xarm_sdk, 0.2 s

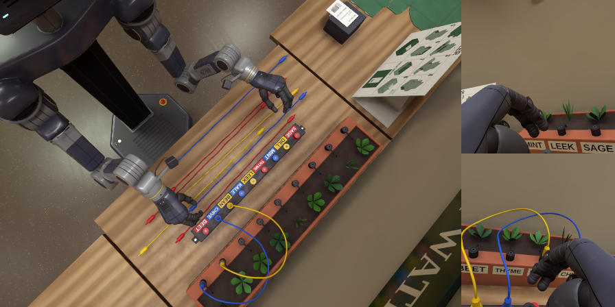R 619 -82 1057, 35 33 -88, 90 -37 22, 21, tips 15 29 124, 24 65 125, 6 65 125, -10 40 67, -21 39 59. L 585 343 1062, 71 -10 -69, -64 -48 -59, 21, tips 15 -28 124, 24 -65 125, 6 -65 125, -10 -41 66, -21 -39 60. Base. Camera 690 -20 1932, -13 16 -98, 71 70 2
right.set_servo_cartesian([619.3, -82.0, 1057.3, 165.9, -24.9, 73.9])
right.set_gripper_position(188)
right.move_thumb(15.0, 28.6, 124.1)
right.move_index(23.8, 64.8, 125.2)
right.move_middle(6.1, 65.0, 125.1)
right.move_ring(-9.6, 39.7, 66.5)
right.move_little(-21.2, 39.0, 59.5)
left.set_servo_cartesian([585.2, 342.6, 1061.5, -139.4, -24.0, -72.4])
left.set_gripper_position(188)
left.move_thumb(14.7, -28.5, 124.1)
left.move_index(23.6, -64.7, 124.9)
left.move_middle(6.5, -64.8, 125.3)
left.move_ring(-9.7, -40.6, 66.0)
left.move_little(-21.2, -39.0, 59.6)
base.move(0.0, 0.0, 0.0)

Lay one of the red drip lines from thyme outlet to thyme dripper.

right.set_servo_cartesian([582.6, -90.5, 1035.5, 163.4, -20.7, 81.2])
right.move_index(23.7, 65.3, 125.3)
right.move_middle(6.1, 64.9, 125.1)
right.move_ring(-9.7, 39.7, 66.6)
right.move_little(-21.0, 38.9, 59.5)
left.set_servo_cartesian([563.5, 391.6, 1047.8, -145.0, -14.9, -76.0])
left.set_gripper_position(186)
left.move_thumb(14.6, -28.0, 124.5)
left.move_index(23.6, -64.6, 125.0)
left.move_middle(6.0, -65.4, 125.0)
left.move_ring(-9.8, -40.6, 65.5)
left.move_little(-21.0, -39.1, 59.6)
base.move(0.0, -0.1, 0.0)
